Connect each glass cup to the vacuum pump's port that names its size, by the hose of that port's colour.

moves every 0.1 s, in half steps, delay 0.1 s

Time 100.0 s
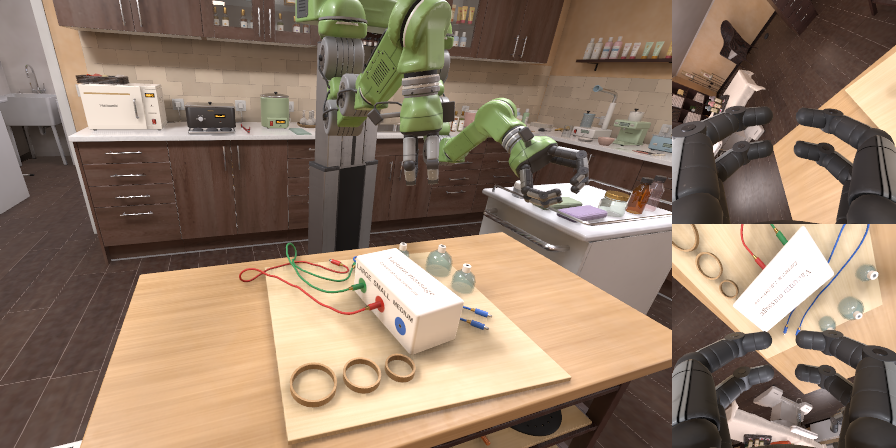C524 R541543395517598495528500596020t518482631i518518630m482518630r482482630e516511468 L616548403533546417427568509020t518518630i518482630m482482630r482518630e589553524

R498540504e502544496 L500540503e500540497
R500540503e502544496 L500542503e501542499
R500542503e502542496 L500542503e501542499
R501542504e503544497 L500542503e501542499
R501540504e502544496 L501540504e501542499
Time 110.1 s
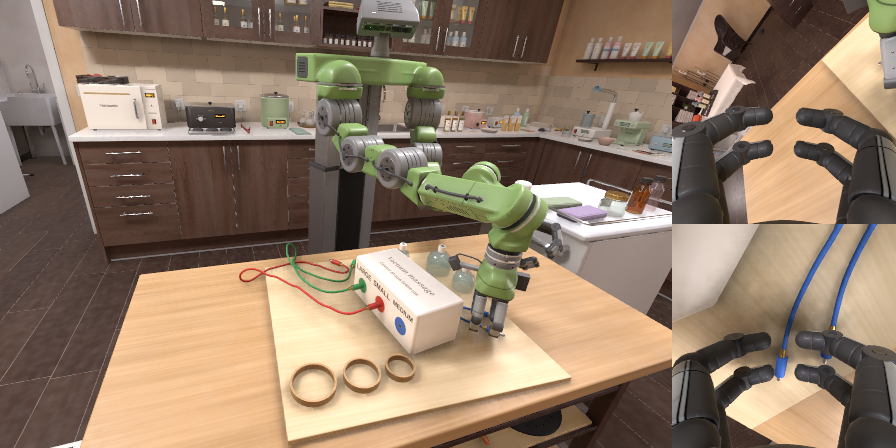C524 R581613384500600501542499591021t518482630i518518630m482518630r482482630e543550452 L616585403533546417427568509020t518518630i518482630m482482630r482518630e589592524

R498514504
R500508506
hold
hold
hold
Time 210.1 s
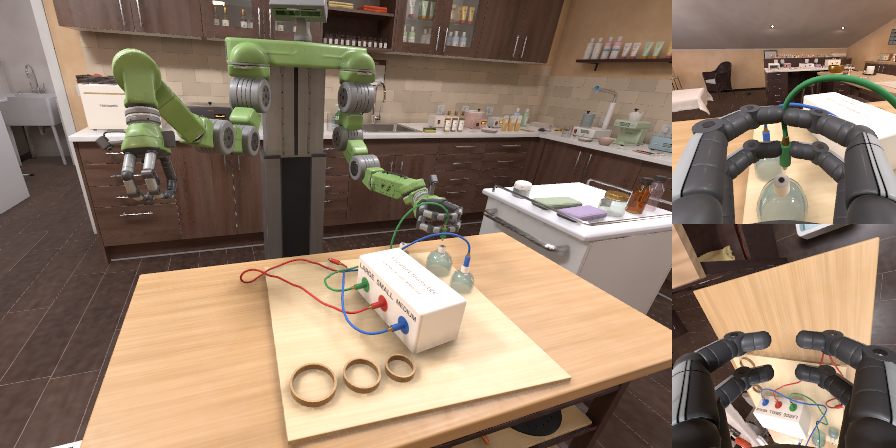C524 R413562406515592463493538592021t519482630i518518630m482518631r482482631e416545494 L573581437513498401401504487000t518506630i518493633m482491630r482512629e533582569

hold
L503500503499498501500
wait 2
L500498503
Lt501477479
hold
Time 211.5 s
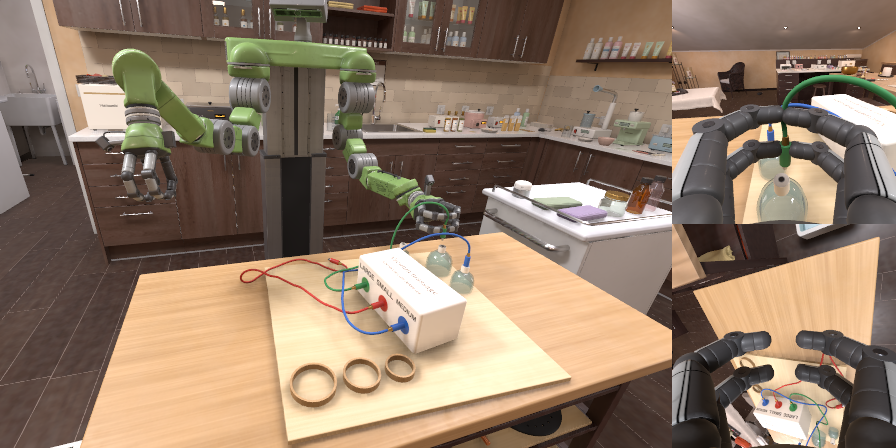C524 R413562406515592463493538592021t519482630i518518630m482518631r482482631e416545494 L573581437519498402402504481000t518506630i518493633m482491630r482512630e532581570

hold
hold
hold
hold
hold
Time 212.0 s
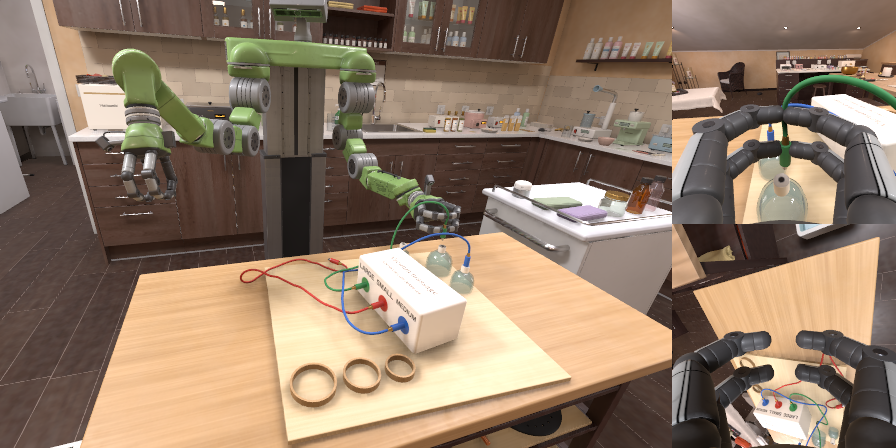C524 R413562406515592463493538592021t519482630i518518630m482518631r482482631e416545494 L573580437519498402402504481000t519506631i518493633m482491630r482512630e532581570

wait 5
L507502502499500501500
L511508500498500504500
L508510500
L503512503
L500514503
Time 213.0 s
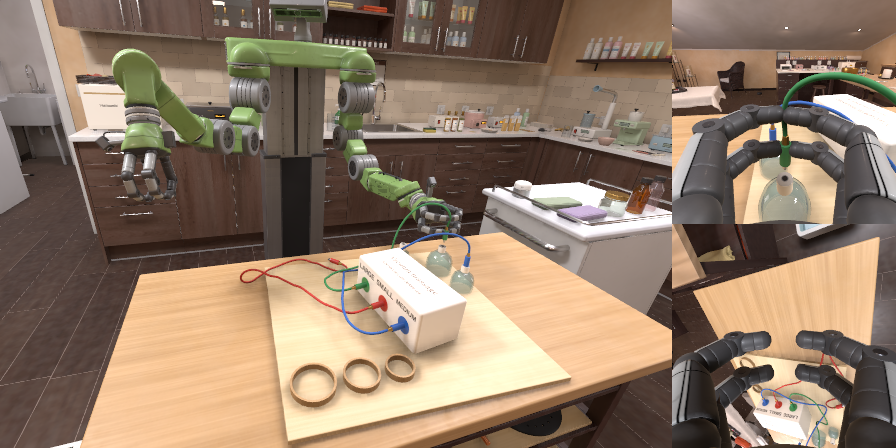C524 R413562406515592463493538592021t519482630i518518630m482518631r482482631e416545494 L575582437519497402402502481000t519506631i518493633m482491630r482512630e532583570

L500514503
L500512503
L500514503
L500522503
L501532501
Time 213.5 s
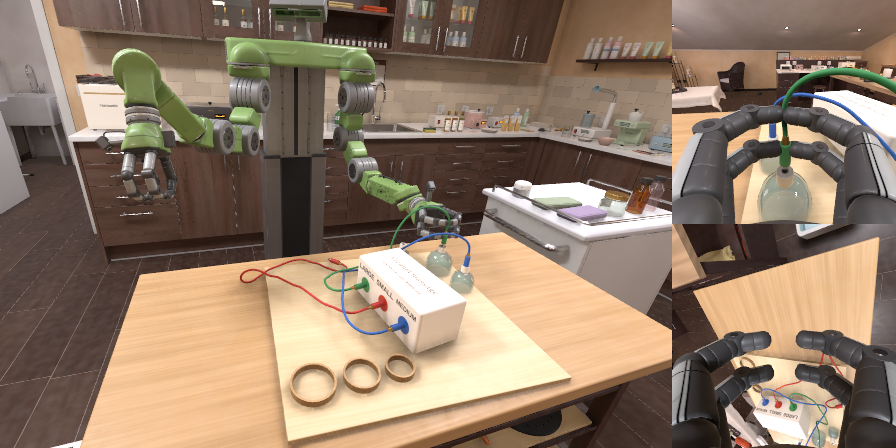C524 R413561407515592463493538592021t519482630i518518630m482518631r482482631e416545494 L575585437519497402402502481000t519506631i518493633m482491630r482512630e532585569

L501540501
L501548501
L501546501
hold
hold
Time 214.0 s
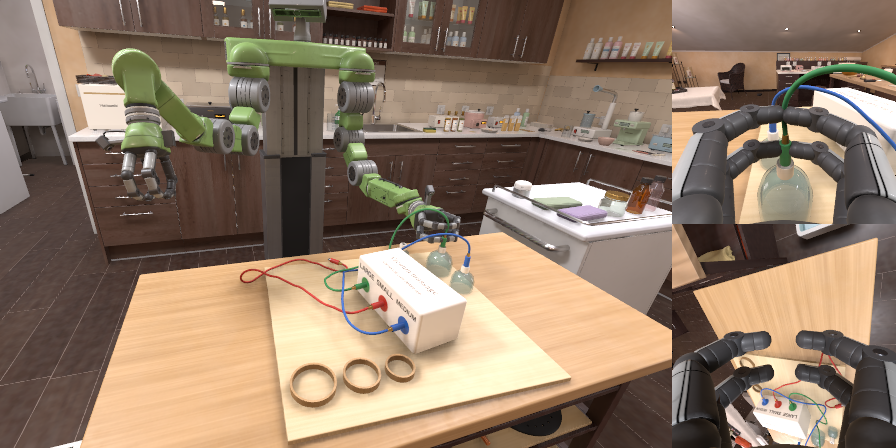C524 R413561407516592463493538592021t519482630i518518630m482518631r482482631e417545494 L575587437519496402402502481000t519506631i518493633m482491630r482512630e532588569

L500524500
L501514499
L501504499
L500494500
L500490503
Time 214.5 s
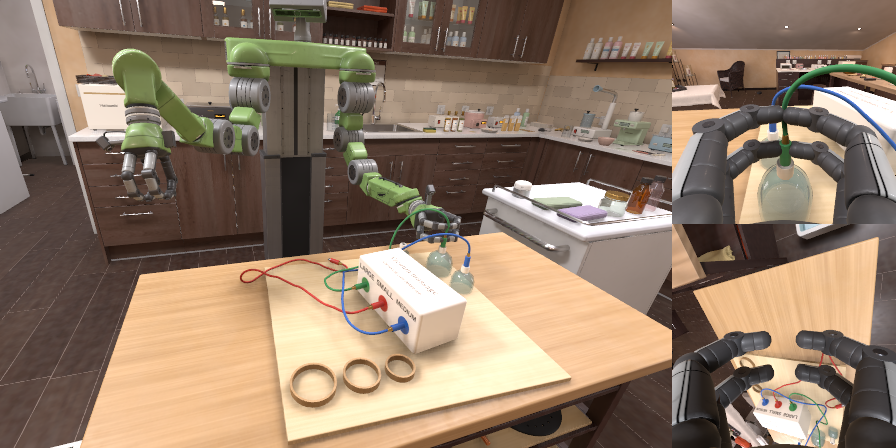C524 R413562406515592463493538592021t519482630i518518630m482518631r482482631e417545494 L575587437519498402402502481000t519506631i518493633m482491630r482512630e532586569

L500486503
hold
hold
hold
hold
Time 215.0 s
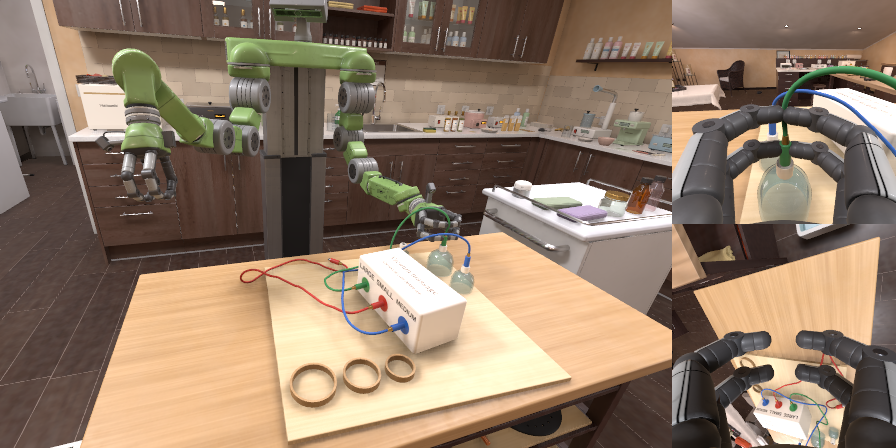C524 R413561406515592463493538592021t519482630i518518630m482518631r482482631e416545494 L575586437519498402402502481000t519506631i518493633m482491630r482512630e532585570

hold
hold
hold
hold
L500502503
L500506503
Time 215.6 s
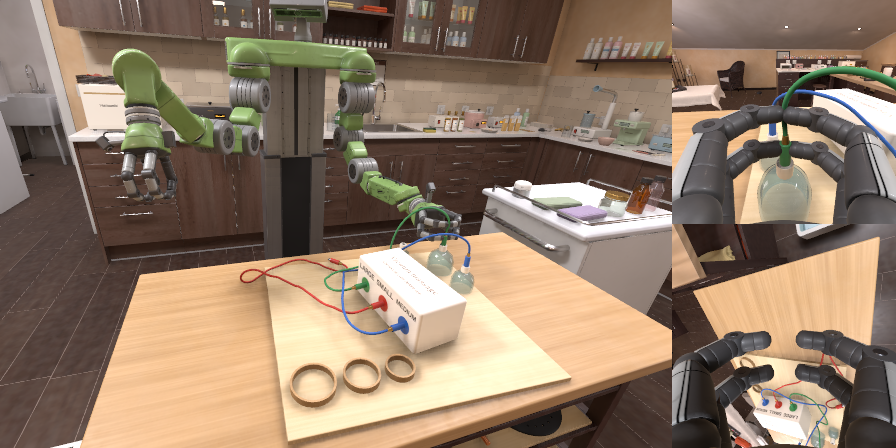C524 R413561406515592463493538592021t519482630i518518630m482518631r482482631e416545494 L575586437519497402402502481000t519506631i518493633m482491630r482512630e532585570

L500506503
L503506503
hold
hold
hold
L500502503t500478481i500533465m500532471r500469474
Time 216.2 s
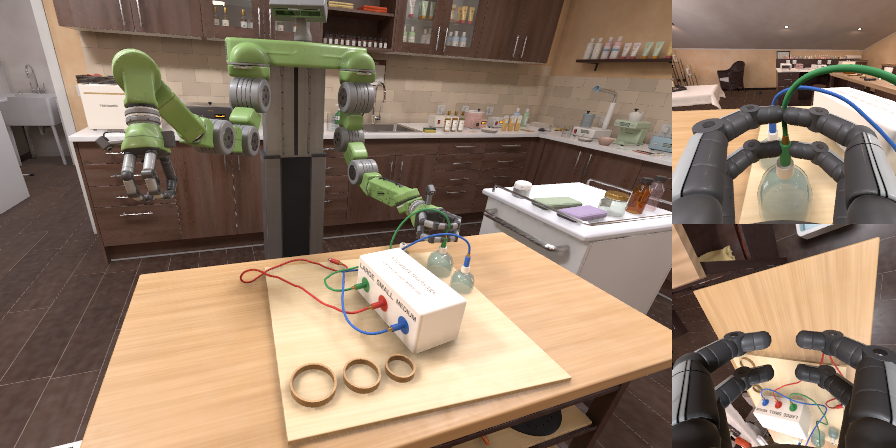C524 R413562406515592463493538592021t519482630i518518630m482518631r482482631e416545494 L575587437519497402402502481000t519506631i518493633m482491630r482512630e532586570

Lt500490490i500519481m500518486r500481487
Lt500506498i500498494m500499498r500498498
Lt500512500i500489497m500491500r500506501
Lt500513502i500488499m500489501r500507501
Lt500509502m500490501r500507501
Lt500502501i500496501m500496501r500503501
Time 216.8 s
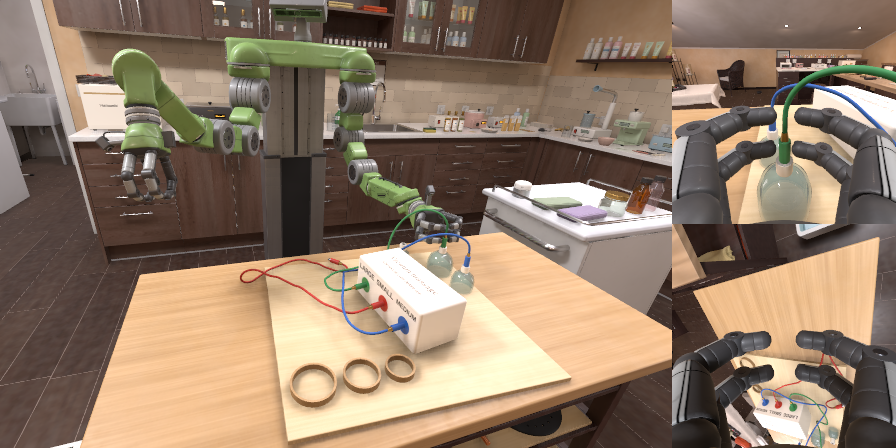C524 R413562406515592463493538592021t519482630i518518630m482518631r482482631e416545494 L575588437519498402402502481021t519519631i518482630m482482631r482518631e532586570

Lt500499500
R511500506499494501500 L498496510m500502500r500499500
R528506509500484503500 L497498520
R552516514501470507500 L493500542
R576522519501456510500 L487500573
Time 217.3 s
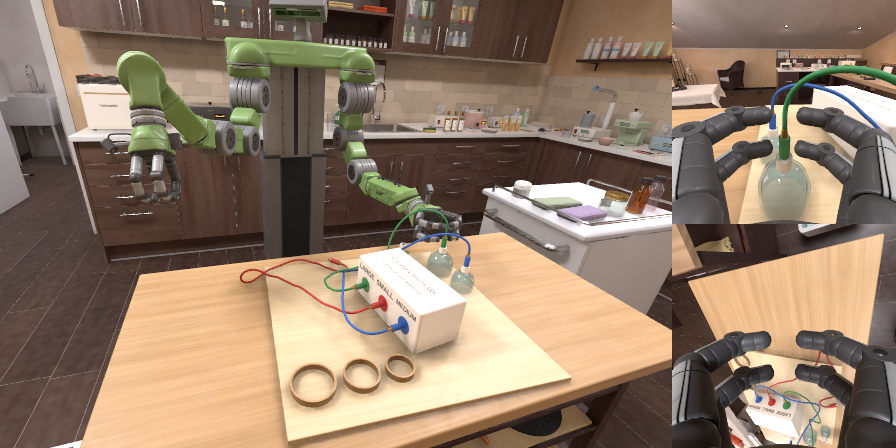C524 R419564408517592465480538591021t519482630i518518630m482518631r482482631e419546495 L574588441519498402402502481021t519518631i518482630m482482631r482518631e531587574

R590526522501448510500 L493486582499506499500
R593526525501446510500 L509460567497516500500
R591528526501444510500 L526434542497522500500
R591528523501446510500 L543418522497524500500
R591528523501446510500 L553408512497524500500
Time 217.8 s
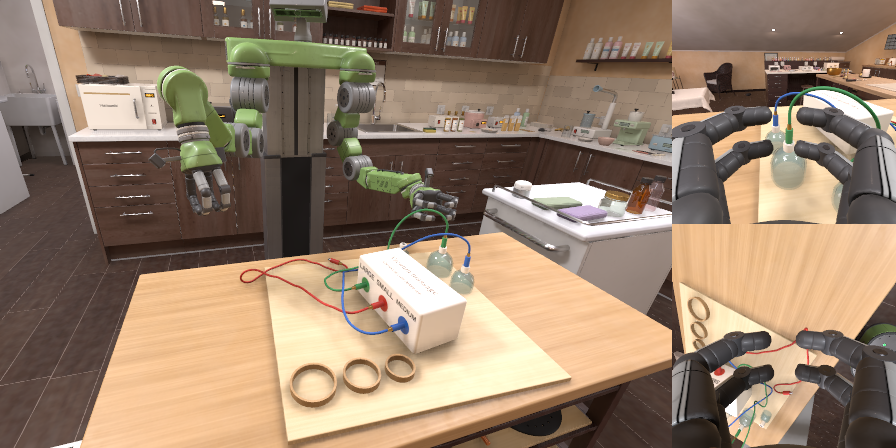C524 R441571413522594476439533572021t519482630i518518630m482518631r482482631e427547497 L576578455508497400400503492021t519518631i518482630m482482631r482518631e528586583

R589528526500446511500 L555406511499522501500
R589528529500446511500 L553404512500520500500
R587526530500446508500 L551404515500520500500
R586526531500446508500 L549404517500520500500
R583528531498446510500 L549404517501520499500
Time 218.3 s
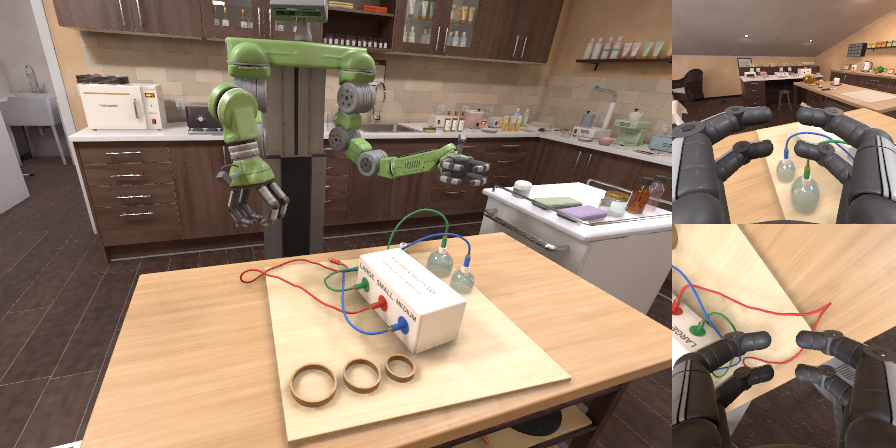C524 R468580421522597488407524528021t519482630i518518630m482518631r482482631e441547499 L591550459486496401401502514021t519518631i518482630m482482631r482518631e546576571

R583530531498446510500 L542414515501516499500
R583530534500446511500 L532434513503512500500
R580530534498448510500 L518460510503508500500
R577530534498446510500 L506480506
R571532534498446510500
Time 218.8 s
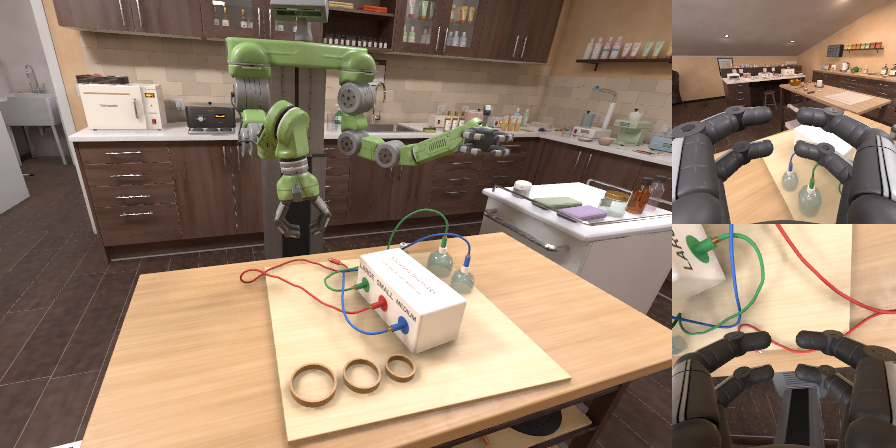C524 R491588430515599497404514478021t519482630i518518630m482518631r482482631e453546501 L598536461476498403403502524021t519518631i518482630m482482631r482518631e557566566

R569534534498448510500
R563540531498448510500
R559542529498446510500
R549548528498448510500e537518506 Le499488499
R539554523496450510500
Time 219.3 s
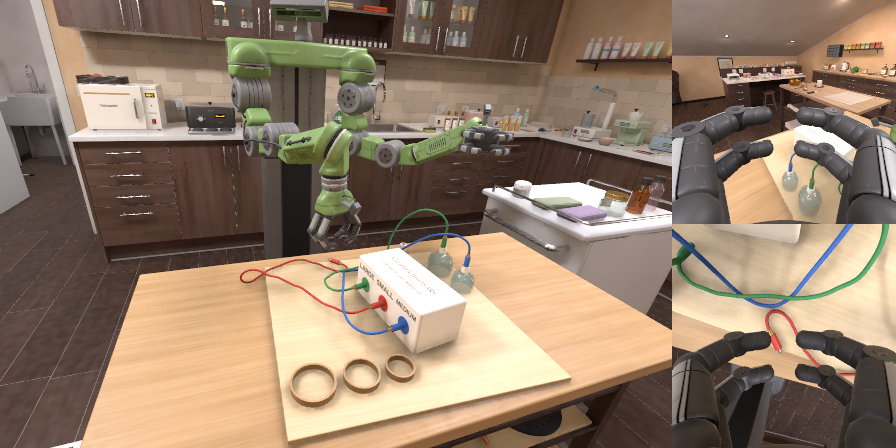C524 R507598437506600501422505437021t519482630i518518630m482518631r482482631e462546502 L598536461476497403403502524021t519518631i518482630m482482631r482518631e557566566

R525548517497460508500
R511530512498474504500
R501514504499488501500
R497506503500496500500
hold
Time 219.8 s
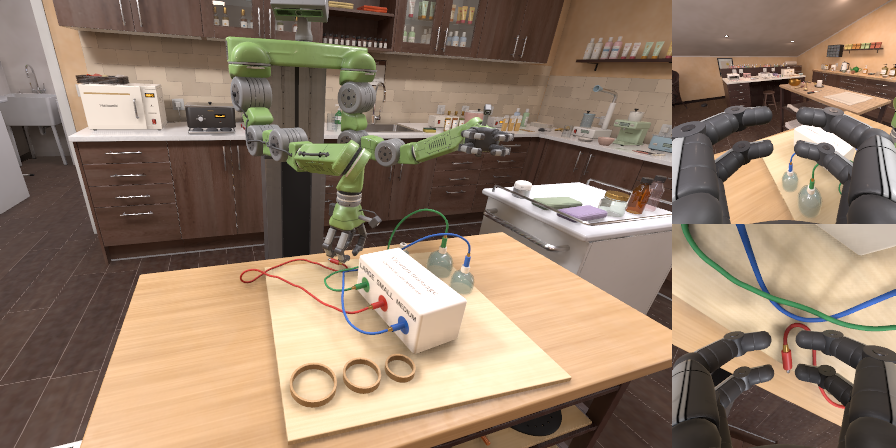C524 R512608440500600500442500419021t519482630i518518630m482518631r482482631e468550504 L598536461476497403403502524021t519518631i518482630m482482631r482518631e556565566

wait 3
R494498500
L496496501
hold
R496500501 L496498501
hold
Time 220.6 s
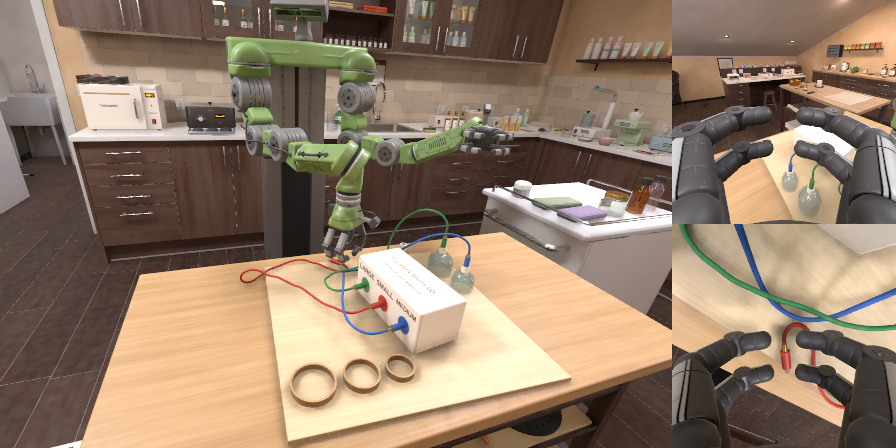C524 R511608440500600500442500419021t519482630i518518630m482518631r482482631e467550504 L598535461476497403403502524021t519518631i518482630m482482631r482518631e556565566

hold
R489506505499504501500
R481514507499508501500
R486520505
R494524503
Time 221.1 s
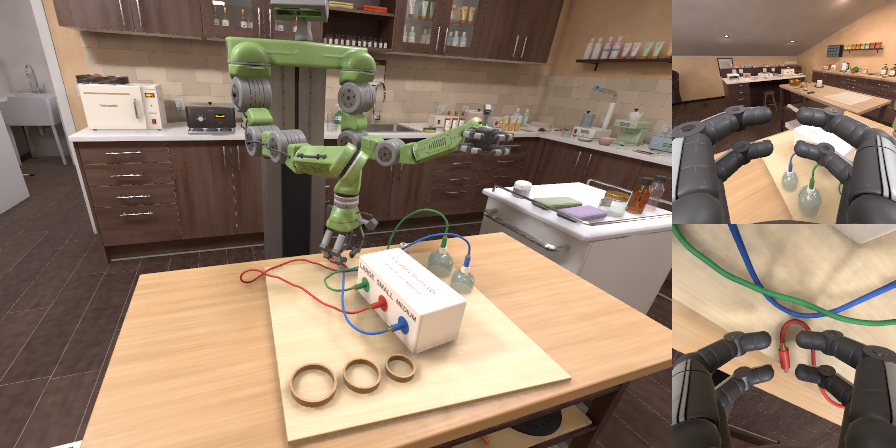C524 R509610441499600500439499421021t519482630i518518630m482518631r482482631e466553505 L598536461476497403403502524021t519518631i518482630m482482631r482518631e556565566

R497526503
R499524501
R497516503
R496508501
Ri500500501
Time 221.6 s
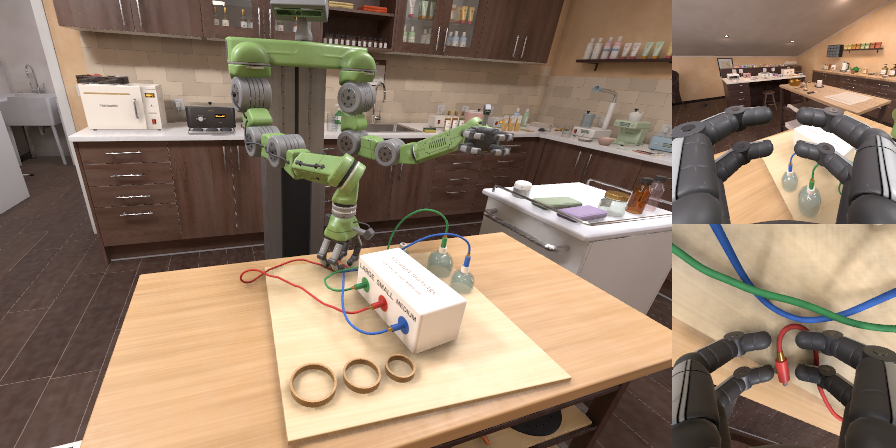C524 R509616441499600499439499421020t519482630i518518629m482518631r482482631e466555505 L598535461476497403403502524021t519518631i518482630m482482631r482518631e556565566

Ri500500502
hold
Ri500501503
Rt500502500i500499502m500497500r500503500
R498506504t500505500i500497501m500495500r500505500
Ri500496501m500495500r500505500
Rt500504500i500501501m500495500r500505500
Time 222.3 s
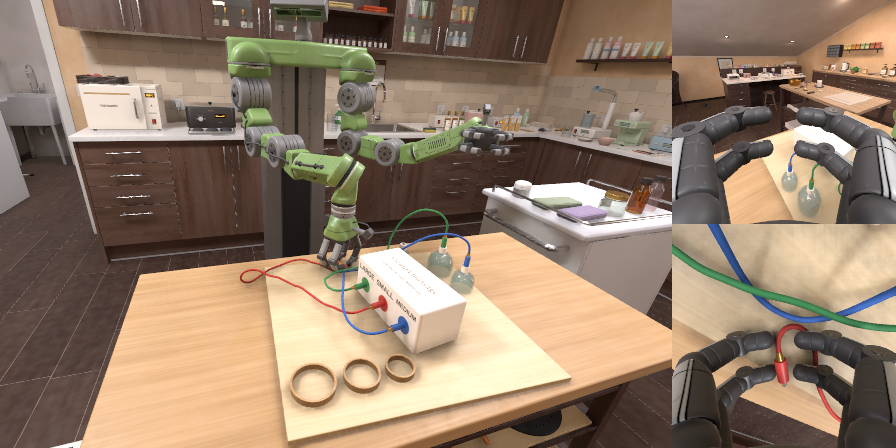C524 R509616440500600499439499421015t519486630i518517629m482514631r482486631e466555505 L598535461476497403403502524021t519518631i518482630m482482631r482518631e556565566

R498506504503500500500t500503500m500495500r500505500
Rt500503500m500495500r500501500
Rt500503500m500500499
Rt500504500i500502502r500499499
Rt500504500
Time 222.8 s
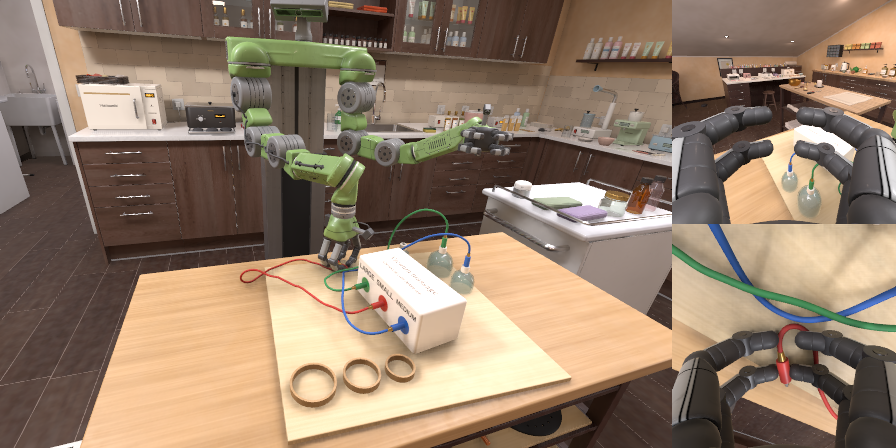C524 R509616440500600499439499421013t519489631i518518629m482513631r482487631e466555505 L598535461476497403403502524021t519518631i518482630m482482631r482518631e556565566

Rt500504500
Rt500504499
Rt500508493i500487494m500486492r500514492
Rt500517485i500474483m500473480r500527480
Rt500523479i500465473m500467470r500534470
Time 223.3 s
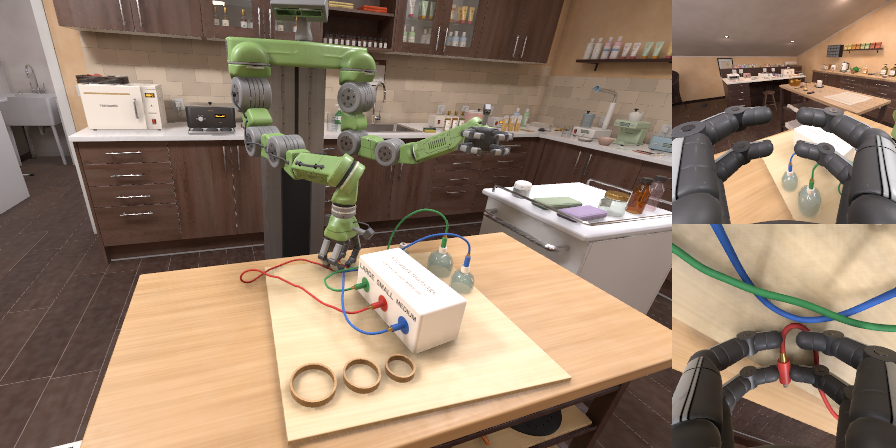C524 R509616441500600499439499421005t519494629i518515628m482511629r482489629e466555505 L598535461476497403403502524021t519518631i518482630m482482631r482518631e556565566

R499498501t500519484i500472478m500467472
R497490503t499519485i500472479r500532472
R497482503r500532473
R499474501
R499470501t500520483i500472477m500466472r500533472
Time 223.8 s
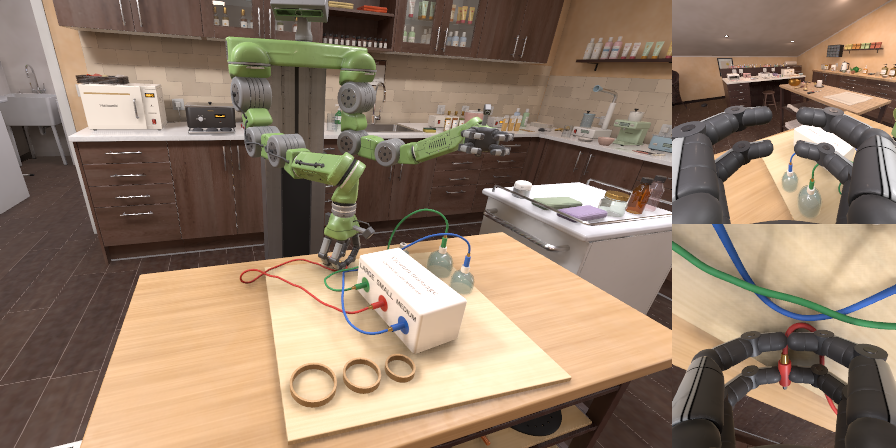C524 R509613441499600500439499421000t519496628i518511627m482511628r482490628e466554505 L598535461476497403403502524021t519518631i518482630m482482631r482518631e556565566

R497480503m500466471
Ri500471476r500533471
Rt500521481i500471475m500465470r500534470
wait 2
Rt499521482i500470475
Rm500465469
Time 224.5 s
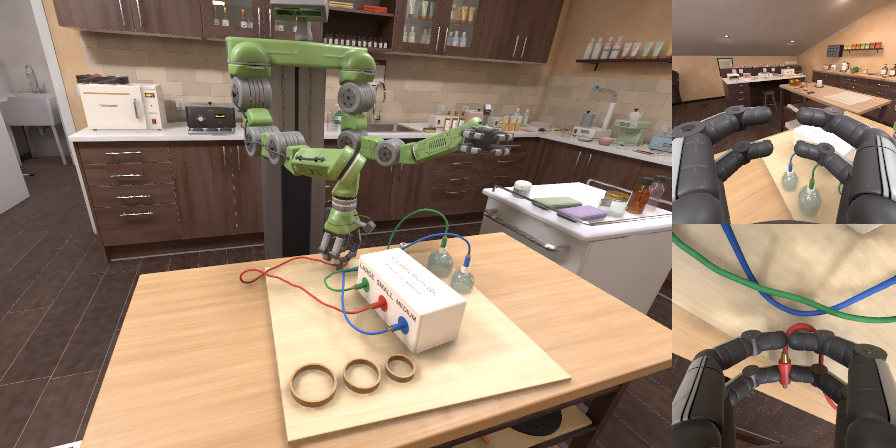C524 R509611441499600500439500421000t519496629i518511628m482511629r482490629e466553505 L598535461476497403403502524021t519518631i518482630m482482631r482518631e556565566

hold
Rt499521481i500470474
Rt499521480
Ri500469473r500535469
Rt500521480m500464468
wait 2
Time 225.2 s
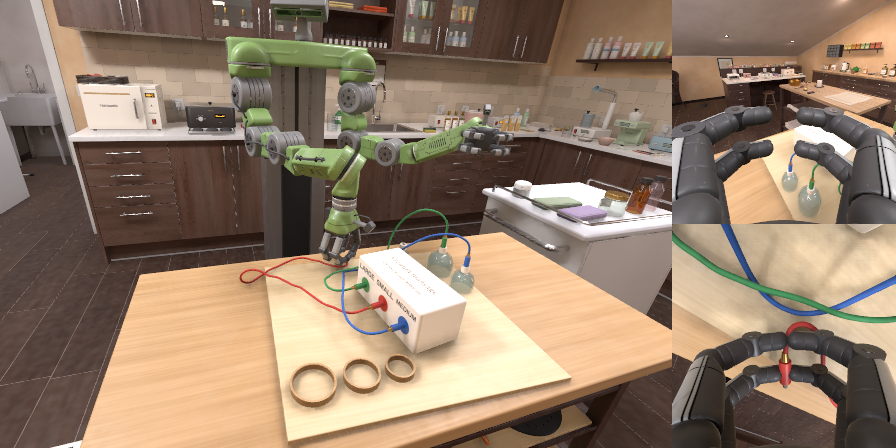C524 R509611441499600500439500421000t519497629i518511629m482511630r482491630e466553505 L598535461476497403403502524021t519518631i518482630m482482631r482518631e556565566

hold
Rr500535468
hold
hold
Ri500469472
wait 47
R498468504497516497500
R501438507494530494500
R505430511493534493500
R507438513492534491500
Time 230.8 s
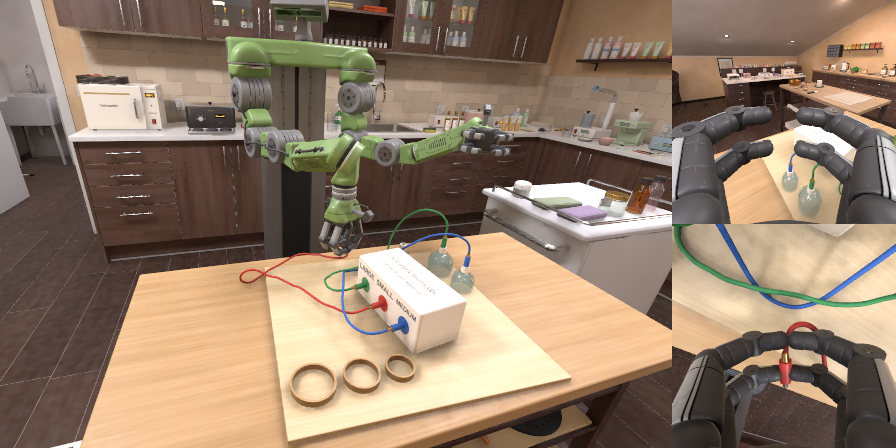C524 R510601442503600496426499433000t519497629i518511629m482511630r482491630e465551507 L598535461476497403403502524021t519518631i518482630m482482631r482518631e556565566

R510442513487532490500
R512446513483532488500
R515450513480530488500
R520456515478526488500
R520460515475522488500
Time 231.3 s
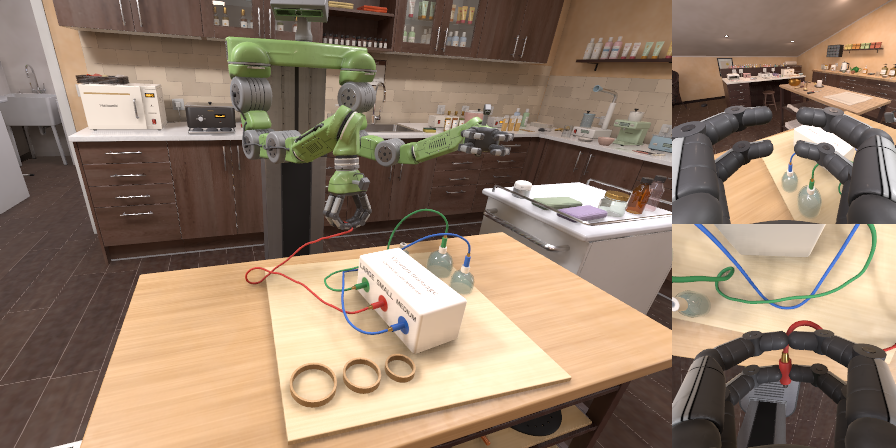C524 R514587444510597478410499457000t519497629i518511629m482511630r482491630e464555515 L598535461476497403403502524021t519518631i518482630m482482631r482518631e556565566

R521464516475520488500
R522464515472520488500
R522468515468518489500
R522472515466516491500
R525478515466514491500
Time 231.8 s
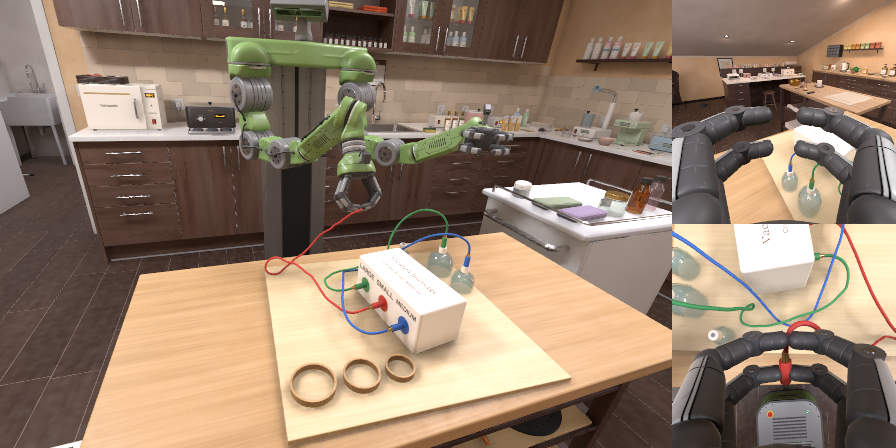C524 R521578447514585450404500473000t519497629i518511629m482511630r482491630e464563525 L598535461476497403403502524021t519518631i518482630m482482631r482518631e556565566

R527486513466512491500
R528492512466510494500
R529494513465508495500
R531494515463506494500
R529496513463504494500
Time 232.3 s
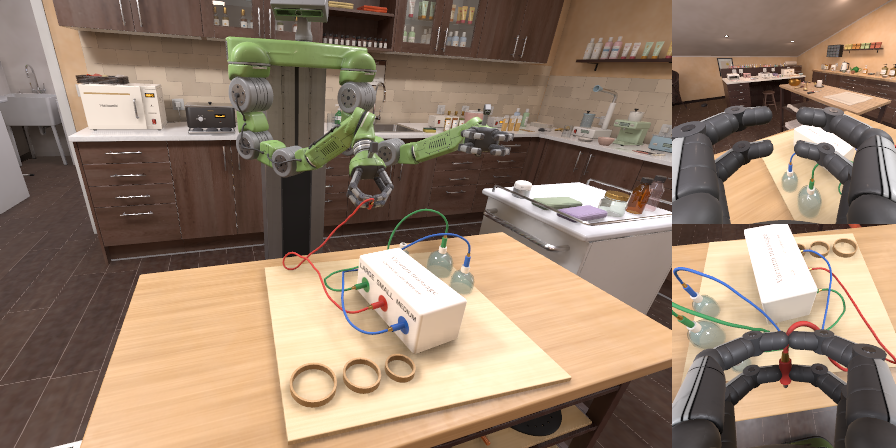C524 R530575450513564424402499482000t519497629i518511629m482511630r482491630e465572535 L598536461476497403403502524021t519518631i518482630m482482631r482518631e556565566

R531496512463504494500
R532498511463504494500
R534502512462504495500
R535510511462502495500
R537514506462502495500
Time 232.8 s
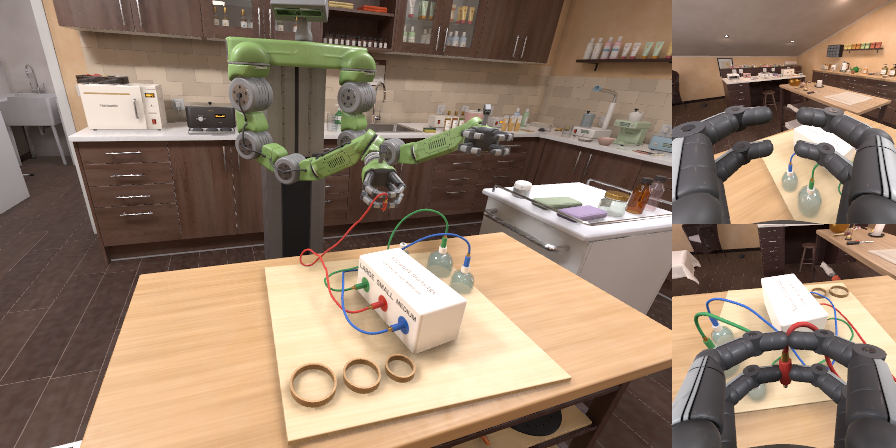C524 R539574452512534407401499486000t519497629i518511629m482511630r482491630e466580542 L598535461476497403403502524021t519518631i518482630m482482631r482518631e556565566

R538520499461502494500
R540526495461500494500
R538536488465498495500
R533542482472498497500
R519542482483498497500
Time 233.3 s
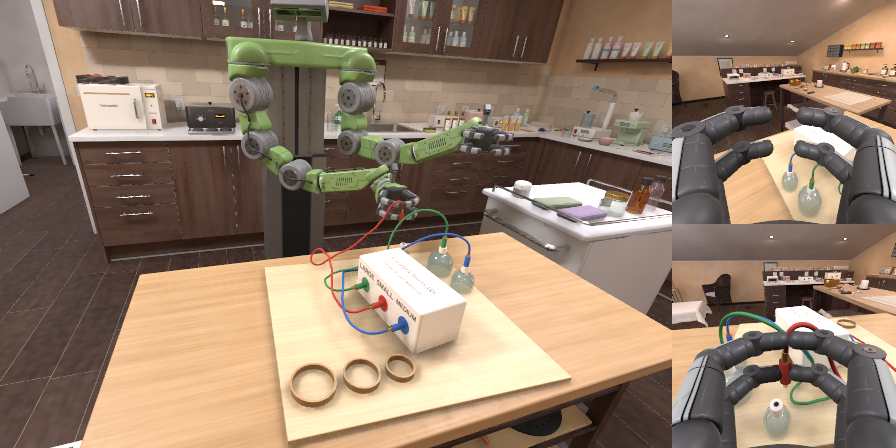C524 R550582449513501401401498487000t519497629i518511629m482511630r482491630e471584542 L598535461476497403403502524021t519518631i518482630m482482631r482518631e556565566

R506536489492500497500
R497520494
R496506498
hold
hold
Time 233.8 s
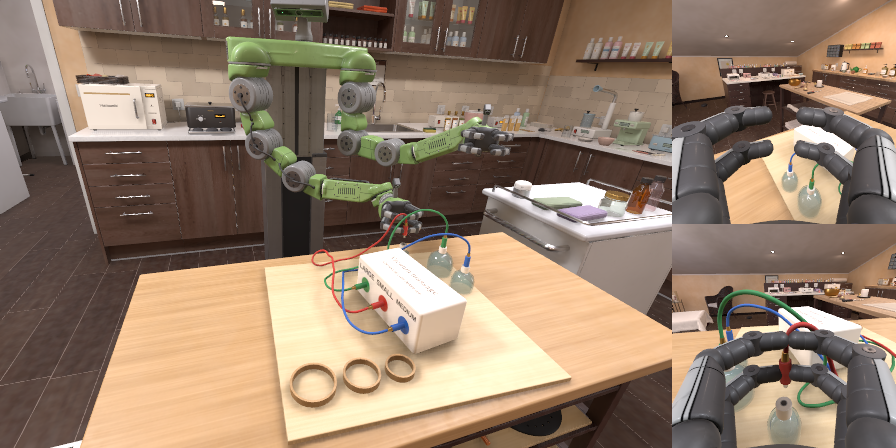C524 R551587448513498401401499487000t519497629i518511629m482511630r482491630e472585541 L598535461476497403403502524021t519518631i518482630m482482631r482518631e556565566

hold
hold
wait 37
R500506503499500501500
R501514504
R500516503
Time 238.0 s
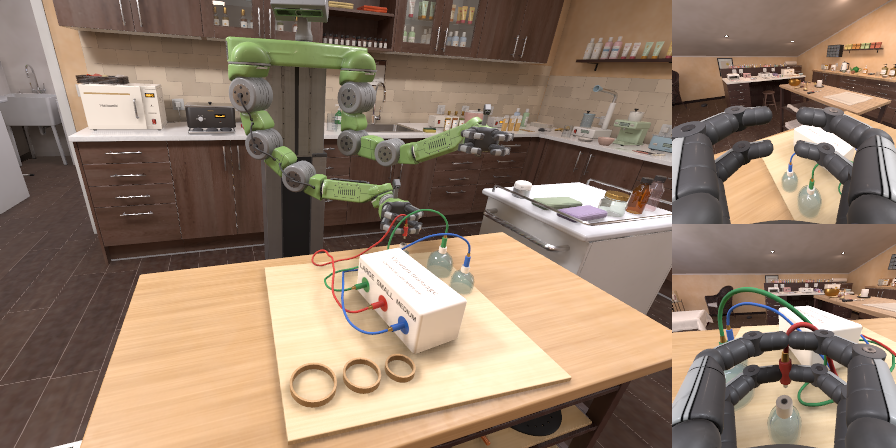C524 R552588448513497401401498487000t519497629i518511629m482511630r482491630e473585541 L598535461476497403403502524021t519518631i518482630m482482631r482518631e556565566

R499516501
R497514500
R497512500
R497512500
R496514501
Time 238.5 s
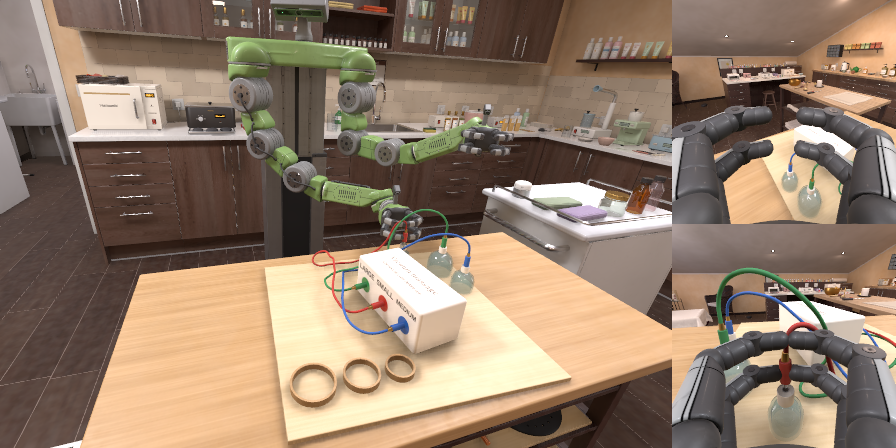C524 R552592448513497401401498487000t519497629i518511629m482511630r482491630e474585540 L598535461476497403403502524021t519518631i518482630m482482631r482518631e556565566

R496522501
R496532501
R496538498
R497540497
R496538498
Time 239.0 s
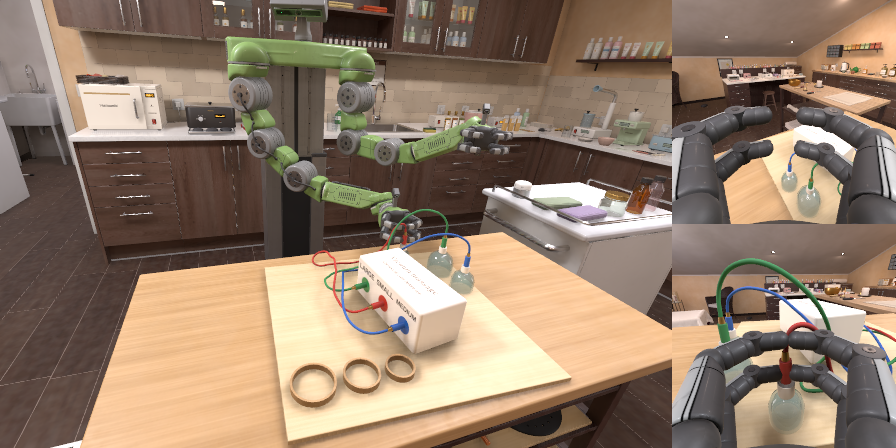C524 R552595448513496401401499487000t519497629i518511629m482512630r482491630e474585540 L598535462476497403403502524021t519518631i518482630m482482631r482518631e556565566

hold
hold
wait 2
R496524498500500503500
R496514498
R496504498501500501500
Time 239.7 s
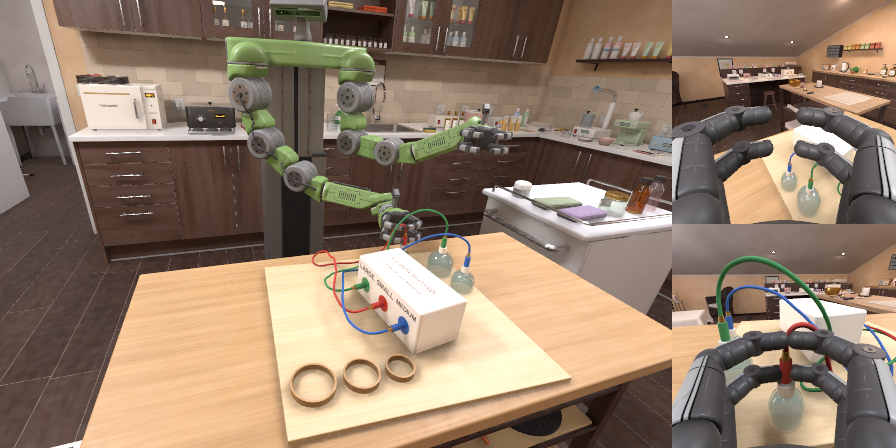C524 R552595448513496401401499487000t519497629i518511629m482512630r482491630e475585540 L598535462476497403403502524021t519518631i518482630m482482631r482518631e556565566

R496494498
R494490500
R496486501
hold
hold
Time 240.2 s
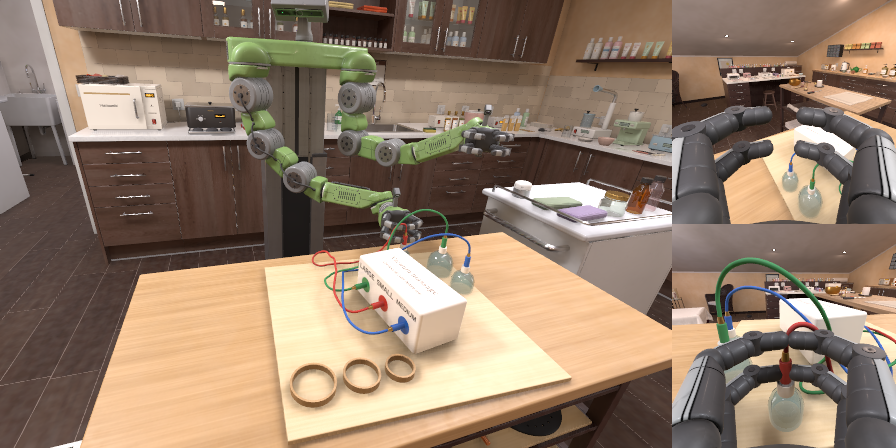C524 R552593447513497401401498487000t519497629i518511629m482511630r482491630e473585540 L598536461476497403403502524021t519518631i518482630m482482631r482518631e556565566

hold
hold
R497502500
R497506500
R496506501
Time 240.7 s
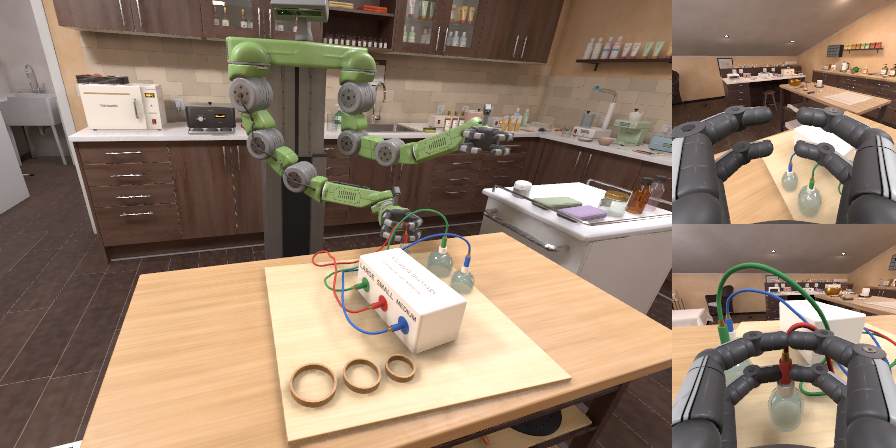C524 R552594448513497401401498487000t519497629i518511629m482511630r482491630e473585540 L598535461476497403403502524021t519518631i518482630m482482631r482518631e556565566

R496504501
R497502503
hold
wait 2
Rt499518483i500471475m500466471r500532471
Rt500506493i500483488m500479486r500518486
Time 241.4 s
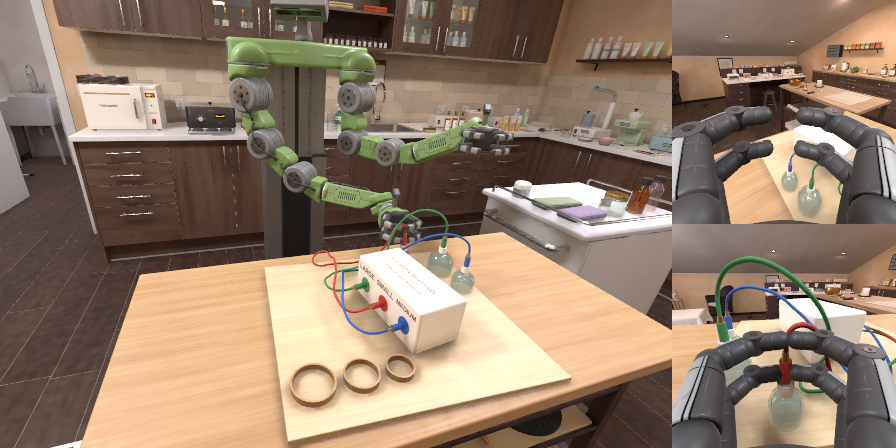C524 R552595448513497401401498487000t519497629i518511629m482511630r482491630e474585540 L598535461476497403403502524021t519518631i518482630m482482631r482518631e556565566

Rt500491500i500500499m500499498r500499498
Rt500485501i500507501m500507500r500491500
Rt499485502i500510502m500508500r500491500
Rm500508500r500491500
R497498500t500497501i500504501m500503501r500497501
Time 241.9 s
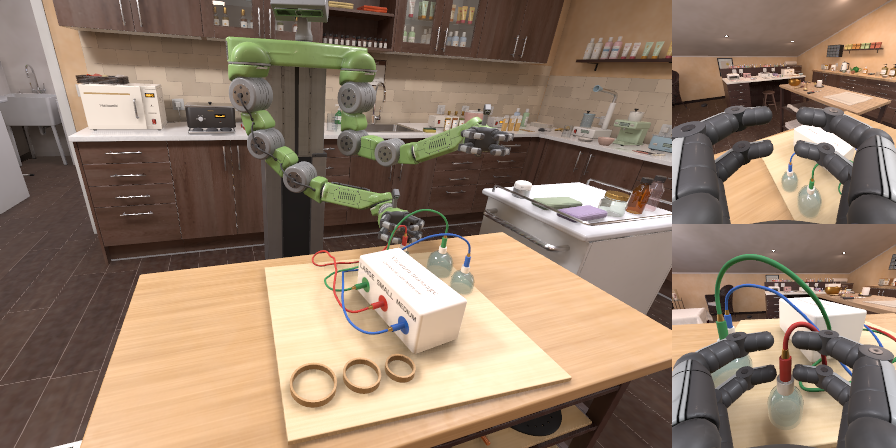C524 R552595448513497401401498487021t518481630i518518630m482518630r482482630e473585540 L598536461476497403403502524021t519518631i518482630m482482631r482518631e556565566

Rt500501500
R496498507i500499500
R495498515m500499500r500501500
R494498531
R492498547
